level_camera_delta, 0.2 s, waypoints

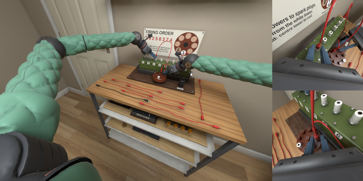R 230 371 677, -44 65 61, 81 0 59, 21. L 152 294 798, 75 66 8, 11 0 -99, 21. Base. Camera 1304, 0 64 77, 100 0 0

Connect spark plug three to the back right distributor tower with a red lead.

R501500498500500500500 L497499500500500500505
